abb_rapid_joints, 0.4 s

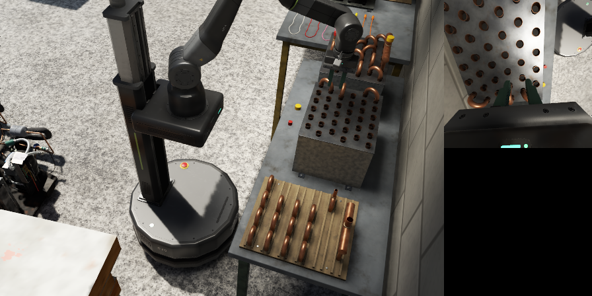R joints -23 39 74 0 67 -67, 588 154 294, 0 0 -100, -100 1 0, 30. Torso joints 492. Base. Camera 602 -1128 1254, -23 64 -73, 94 33 0
MoveAbsJ [-23.0,39.3,74.0,0.0,66.5,-66.6], vmax, fine, tool0;
g_MoveTo 29.6;
Set_torso [491.7];
Set_base [0.0,0.0,0.0];

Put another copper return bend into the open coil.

MoveAbsJ [-14.7,33.6,86.1,-0.1,60.4,-74.9], vmax, fine, tool0;
Set_base [-0.2,-0.1,0.0];
